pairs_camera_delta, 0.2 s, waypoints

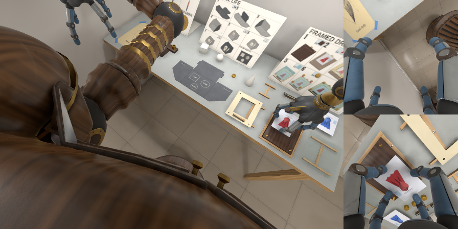R 593 32 719, 1 42 91, 63 -71 32, 110, tips 0 -63 178, 49 0 179, 0 67 179, -48 0 179. L -358 -404 646, 0 43 90, 89 41 -20, 195, tips 0 110 179, 110 0 179, 0 -110 179, -110 0 179. Base. Camera 727, 0 -43 -90

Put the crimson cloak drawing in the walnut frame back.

R: position x=+1 y=+29 z=-10 rotation rx=-0.5 ry=-0.3 rz=+0.1 grip=-15 thumb thumb_x=+0 thumb_y=+9 thumb_z=-2 index index_x=-18 index_y=+1 index_z=-5 middle middle_x=+0 middle_y=-17 middle_z=-2 ring ring_x=+18 ring_y=+1 ring_z=-5 | L: position x=+0 y=+0 z=+1 | base forward=+0 left=+0 turn_left=+0.0
